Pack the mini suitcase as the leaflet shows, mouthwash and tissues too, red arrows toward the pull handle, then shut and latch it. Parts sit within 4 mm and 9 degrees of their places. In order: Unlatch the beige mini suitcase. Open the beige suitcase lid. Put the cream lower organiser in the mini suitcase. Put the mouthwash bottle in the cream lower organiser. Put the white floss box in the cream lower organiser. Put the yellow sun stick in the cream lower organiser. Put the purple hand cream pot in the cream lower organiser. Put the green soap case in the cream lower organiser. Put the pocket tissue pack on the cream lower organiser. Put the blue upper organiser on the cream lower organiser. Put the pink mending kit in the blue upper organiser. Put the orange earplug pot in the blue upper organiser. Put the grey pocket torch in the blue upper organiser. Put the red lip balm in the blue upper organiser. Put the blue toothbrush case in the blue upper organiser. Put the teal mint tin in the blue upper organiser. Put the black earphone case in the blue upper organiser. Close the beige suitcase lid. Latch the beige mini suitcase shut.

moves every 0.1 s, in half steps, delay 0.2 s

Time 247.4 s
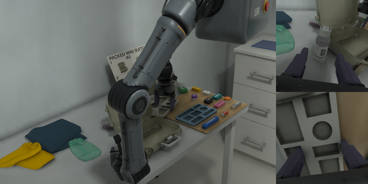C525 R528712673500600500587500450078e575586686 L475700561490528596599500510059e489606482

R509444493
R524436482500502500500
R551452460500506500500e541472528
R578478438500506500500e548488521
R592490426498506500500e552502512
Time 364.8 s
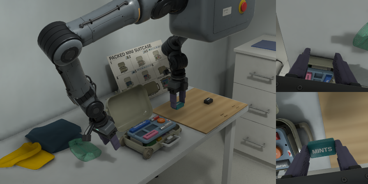C525 R538689632500600500570500572055e580590691 L467689552526593527428500569050e444565487

R418500411e398512422
R418500413e393492421
R424500420e414494422
R435502433e441502428
R459514456
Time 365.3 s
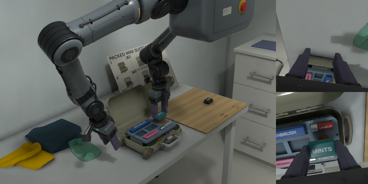C525 R515688608500600500570500572055e551595671 L467689552526593527428500569050e444565487

R479524479
R493518493
hold
hold
hold
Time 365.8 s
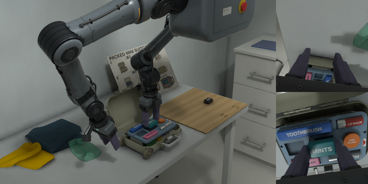C525 R507692599500600500570500571055e542596658 L468689552526593527428500569050e444565487

R500508500
R500516500
R502516500
R500514500
R500512500
R500510500502500500510
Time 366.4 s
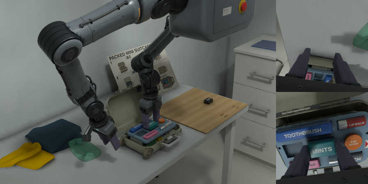C525 R507695599500600500570500572055e542597658 L468689552526593527428500569050e444565487

R500506500502500500505
hold
hold
hold
hold
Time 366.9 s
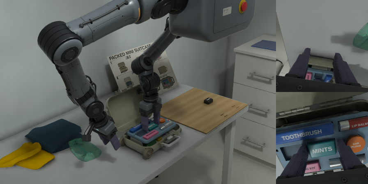C525 R507697599500600501570499572065e542598656 L467689552526593527428500569050e444565487

hold
hold
R502484502
R507468507
R525466531
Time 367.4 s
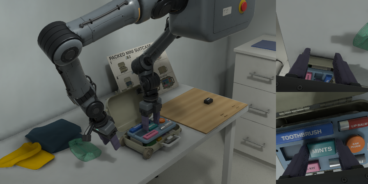C525 R507697599500600501570499572060e542598657 L467689552526593527428500569050e444565487

R549474555
R570486577
R582496589
R586502592
R584504593
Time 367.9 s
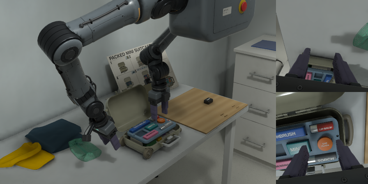C525 R520690613500600501570499572060e550595671 L467689552526593527428500569050e444565487

R584506593e598468574
R584508593e603462566
R584512593e611462556
R584514591e614460546
R584514591e612456536
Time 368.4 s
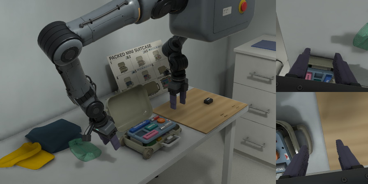C525 R543691639500600501570499572060e577587692 L467689552526593527428500569050e444565487

R584514593e611456524
R584514593e607456514
R584514593e604460503
R584514593e606468490
R582516589
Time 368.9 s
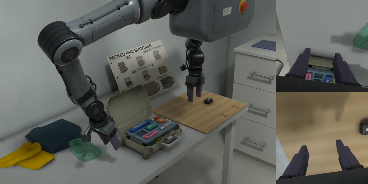C525 R567695665500600501570499572060e608576701 L468689552526593527428500569050e444565487

R573518580
R558522564
R536528539
R515528518
R503518504
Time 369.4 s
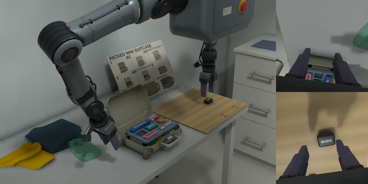C525 R587700686500600501570499572060e628569698 L468689552526593527428500569050e444565487

R500506500
hold
hold
R500512500498500500500
R500524498
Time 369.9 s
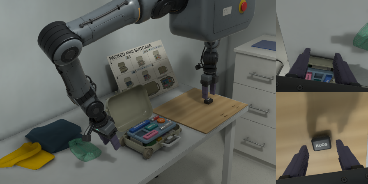C525 R588704687500600501570499572060e628571698 L468689552526593527428500569050e444565487

R500528498
R500524500500500500478
R500516500
R500508500
hold
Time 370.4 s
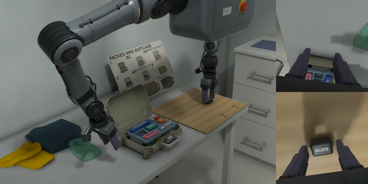C525 R588710687500600500570500572060e625574697 L467689552526593527428500569050e444565487

R500502500
hold
hold
R500502500500500500504
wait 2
R500484500
R498464498
R491442491
R478434477
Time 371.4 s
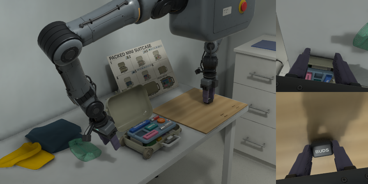C525 R588709687500600500570500572045e625574697 L467689552526593527428500569050e444565487

R454450450e487490508
R430472423e451514513
R418484413e429530513
R418486411e419536510
R420484413e411540503
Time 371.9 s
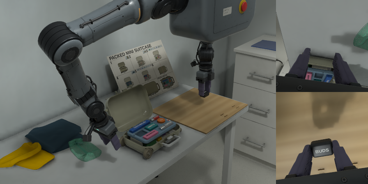C525 R578695677500600500570500572045e625570699 L468689552526593527428500569050e444565487

R420484413e404540496
R418486411e395542489
R418486413e392542480
R420486413e388540470
R420486413e387536460
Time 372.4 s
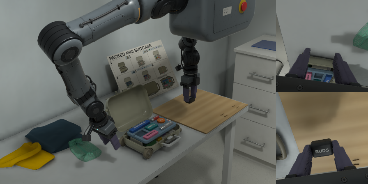C525 R555691652500600500570500572045e599581699 L467689552526593527428500569050e444565487

R418488413
R418490413
R418494411
R420498411
R420500413
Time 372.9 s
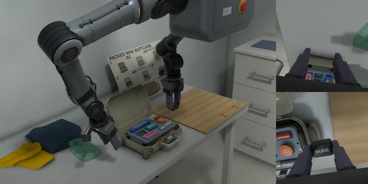C525 R533688628500600500570500572045e569591687 L467689552526593527428500569050e444565487

R418500413e407498417
R418500413e406484413
R419498415e424490408
R427500420
R437504430
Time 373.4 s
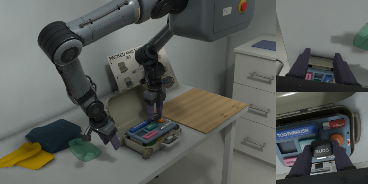C525 R510688603500600500570500572045e543593663 L467689552526593527428500569050e444565487

R459514456e483510442
R481522481e499516468
R495518495
hold
hold
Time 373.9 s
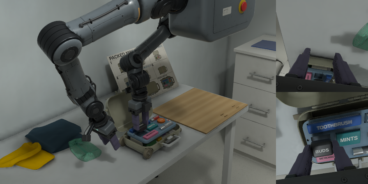C525 R496691587501600500570500572045e534595644 L467689552526593527428500569050e444565487

hold
R500508500
R502518500500498500500
R502520498
R502516500
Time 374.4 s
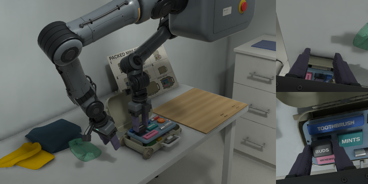C525 R496692587500600500570500572045e534595644 L468689552526593527428500569050e444565487

R500514500
R500512500500500502510
R500506500500500500505
hold
hold
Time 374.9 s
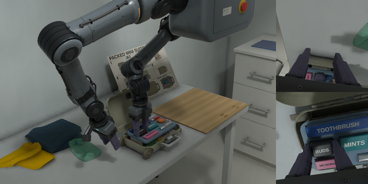C525 R496697587500600500569500572045e535597642 L467689552526593527428500569050e444565487

hold
hold
hold
hold
R500496500 L500496500
R500486500e500484498 L500484500e498482500
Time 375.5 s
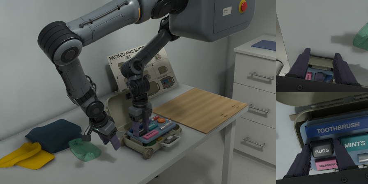C525 R496697587500600500569500572050e535597642 L467689552526593527428500569050e444565487

R498470500e500468498 L500470500e498466502
R498458500e500458500 L498458500e500456500
R500448500e499454504 L500448500e501452496
R500450500e498456502 L500450500e501452496
R500456500e500458500 L500456500e500456498
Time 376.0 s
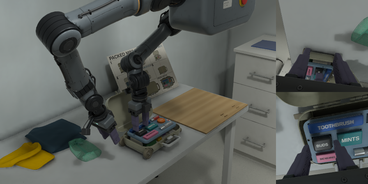C525 R496689587500600500569500572050e535591642 L467681552526593527428500569050e444558487

R502460500e500458500 L500460500e500458500
R500458500e500458500 L500460500e500458500
R498458500e500458500 L502460500e500458500
R500464500e500460498 L502462500e500460502
R500476500e501466494 L500474500e499468504
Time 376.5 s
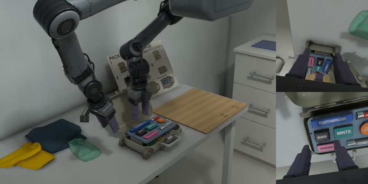C525 R496676587500600500569500572050e535579643 L467668552526593527428500569050e444546487

R500488500
L500498500
R502500500
hold
hold
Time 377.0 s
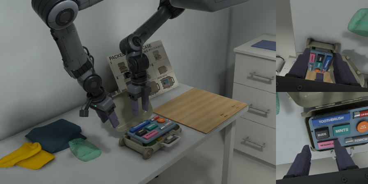C525 R496672587500600500569500572050e535572642 L468664552526593527428500569050e444540487

R518500510498510500500 L502492514500510502497
R537500519496520499500 L507486533501524506492
R562500535492534497500 L515486560501544510500
R579500545490546498500 L518486578500560512486
R599500556487556496500 L520486592500568514500
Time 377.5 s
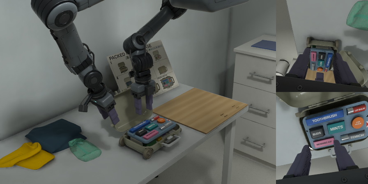C525 R501672590500600497577501564050e538574647 L469662557526593524437498578045e443541489

R608500559483562494500 L518486592498572514495
R614500560483564494500 L518486592498574516500e471540621
R612502560483566496500 L518484594500574516494
R610508559483566496500e663488575 L516484595498572516500
R610520559484566498500e668476558 L516486595498572516494
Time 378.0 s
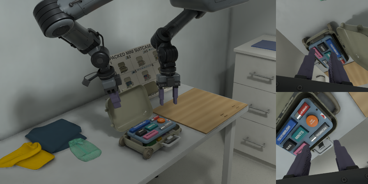C525 R530672606499599483599503512050e567580673 L474658582523597507501493600025e436553513

R602536558482566503500 L512486597498572516500
R595548555482566505500 L508488594498566514500
R582554551487558506500 L486496585499548510500
R567552543489548508500 L466504572499528506500
R545542530493536507500 L461508550
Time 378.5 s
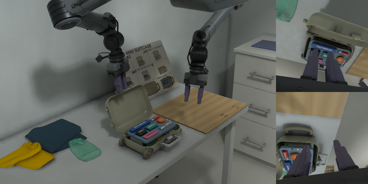C525 R558680622484595473587501450050e613574686 L477654609509599495563498578019e436557551

R530528522497522505500 L472508532
R513514508498510502500 L484504515502500500500
R504504501498504500500
hold
hold
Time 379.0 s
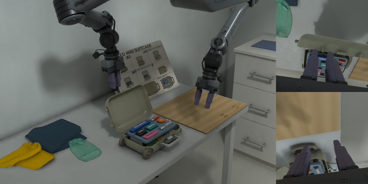C525 R567688628474593474572501431050e628571683 L469656619507600494569499572019e439556562

L502516498
L504530497
L506534497
L504528499500500500497
L502518500
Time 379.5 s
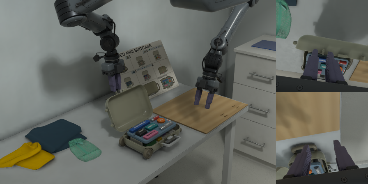C525 R568688628474593473572500430050e628571683 L470660619507600494569499572019e440558562

L500508500
hold
L500500500500500502497
L500500500500500502497
hold
